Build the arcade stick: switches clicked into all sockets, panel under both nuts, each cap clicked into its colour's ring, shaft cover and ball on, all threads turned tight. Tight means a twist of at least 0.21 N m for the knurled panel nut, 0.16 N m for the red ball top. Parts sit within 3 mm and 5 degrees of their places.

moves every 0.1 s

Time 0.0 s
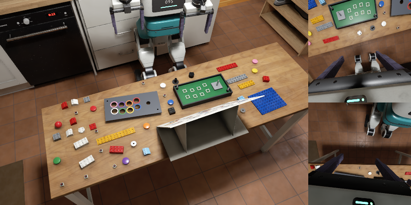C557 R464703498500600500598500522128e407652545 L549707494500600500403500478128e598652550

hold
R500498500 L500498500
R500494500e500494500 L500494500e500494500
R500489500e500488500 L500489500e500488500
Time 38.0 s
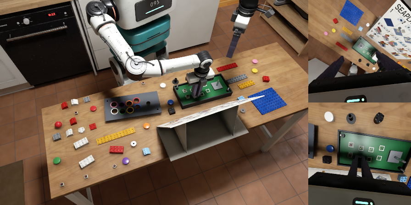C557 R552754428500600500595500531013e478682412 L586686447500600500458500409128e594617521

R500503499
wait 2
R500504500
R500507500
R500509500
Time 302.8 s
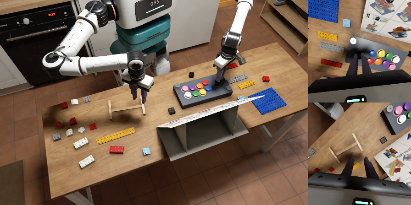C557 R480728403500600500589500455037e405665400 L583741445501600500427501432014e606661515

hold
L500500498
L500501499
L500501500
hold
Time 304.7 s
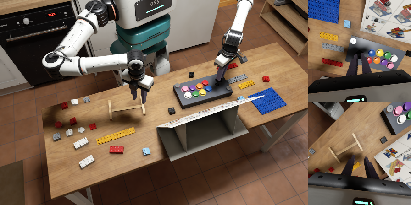C557 R480728403500600500589500455037e405665400 L583739444500600500427500432014e606660515

L500508500
L500507500
L500505500
L500503500
hold
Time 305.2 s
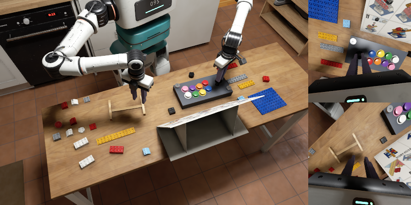C557 R480728403500600500589500455037e405665400 L583741444500600500427500432014e606661515

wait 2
L500502499
hold
L501502500
hold
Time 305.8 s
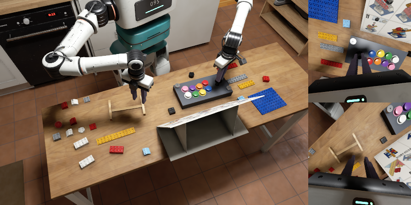C557 R480728403500600500589500455037e405665400 L583741444500600500427500432014e606661515

L500502501
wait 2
L499502501
hold
L499502500
hold
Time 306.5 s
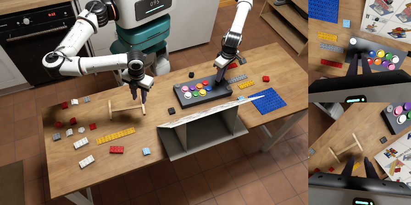C557 R480728403500600500589500455037e405665400 L583741444500600500427500432014e606661515

L500502499
hold
L500502500
L500503500
hold
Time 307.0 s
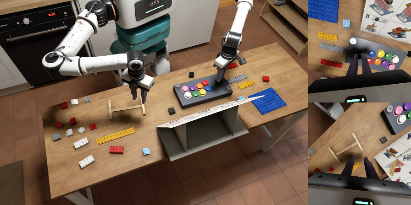C557 R480728403500600500589500455037e405665400 L583741444500600500427500432014e606661515

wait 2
L500502499
L501502499
L501502500
hold
L501502501
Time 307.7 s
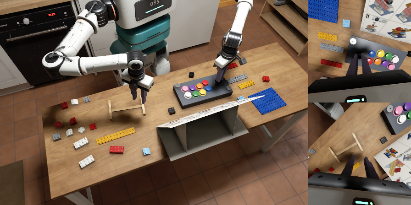C557 R480728403500600500589500455037e405665400 L583741444500600500427500432014e606661515

L500502502
hold
L499502501
L498502500
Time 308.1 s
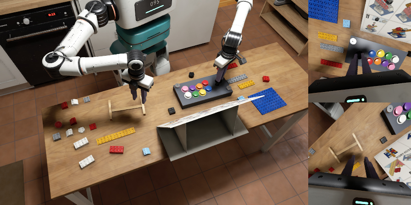C557 R480728403500600500589500455037e405665400 L583741445500600500427500432014e606661515

hold
L500502499
hold
L501502499
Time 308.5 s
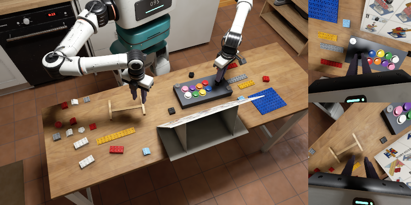C557 R480728403500600500589500455037e405665400 L583741444500600500427500432014e606661514

hold
L501503500
hold
hold
L500497500
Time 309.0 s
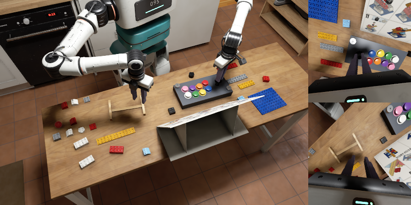C557 R480728403500600500589500455037e405665400 L583741444500600500427500432014e606661515

L500491500
L500488500
L500490500
L500495500
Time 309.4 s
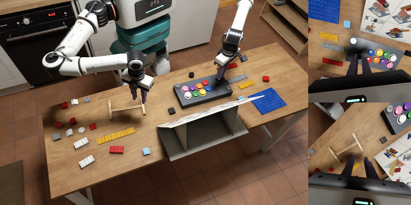C557 R480728403500600500589500455037e405665400 L583736444500600500427500432014e607660515

hold
hold
L501502501
L502505501
L501507501
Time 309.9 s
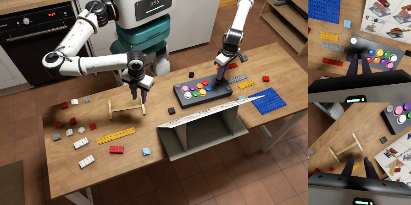C557 R480728403500600500589500455037e405665400 L583737445500600500427500432014e607660515

L500508500
L500508500
L500507500
L500505500
